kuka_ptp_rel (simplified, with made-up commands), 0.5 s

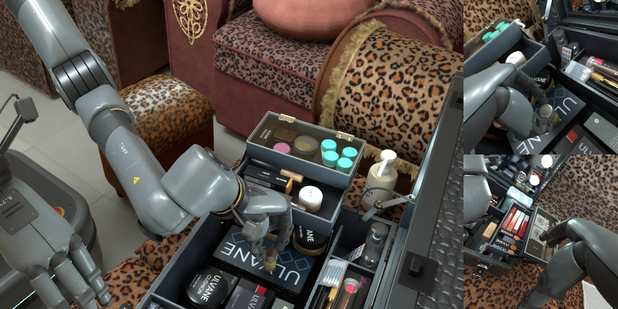R joints 79 61 -63 95 -115 73 -126, 618 -102 252, 0 0 -100, 100 0 0, 96, tips 17 -13 122, 29 106 123, 6 107 125, -18 107 121. L joints 55 0 -11 45 -21 -96 106, 723 182 97, 16 -5 -99, -13 -99 3, 9, tips 16 -27 124, 25 -62 125, 6 -44 68, -13 -41 61. Torso joints 285. Camera 967 -235 734, -45 59 -67, 79 62 0

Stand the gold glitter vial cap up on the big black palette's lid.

L: PTP_REL {A1 -0.05, A2 -0.07, A3 -0.09, A4 -0.65, A5 0.04, A6 0.59, A7 0.34}
L: GRIP(0.0)
